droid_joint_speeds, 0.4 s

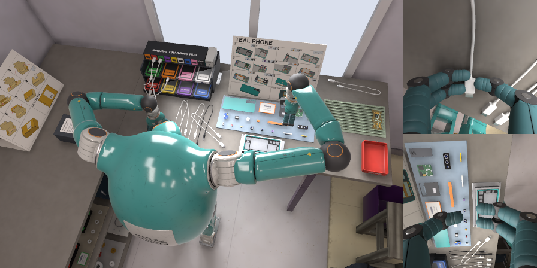R joints 48 99 -40 113 -80 86 29, 360 -428 193, -1 1 -100, -100 -1 1, 18, tips 0 -18 129, 12 17 130, -12 17 131. L joints 57 56 -71 126 -114 83 22, 302 157 1, -4 -3 -100, 52 -85 0, 7, tips 0 14 129, 12 -7 129, -12 -13 130. Torso joints 486. Base. Camera -354 -322 1348, 44 18 -88, 21 -97 -9

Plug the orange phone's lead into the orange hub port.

[0.00, 0.01, 0.01, 0.01, 0.01, 0.00, 0.00, 0.85, 0.000, 0.000, 0.000, 0.000, 0.000, 0.000, 0.000, 0.000, 0.000, 0.10, 0.05, 0.01, 0.08, 0.10, 0.03, 0.05, 1.00, 0.000, 0.000, 0.000, 0.000, 0.000, 0.000, 0.000, 0.000, 0.000, -0.002, 0.000, 0.000, 0.000]
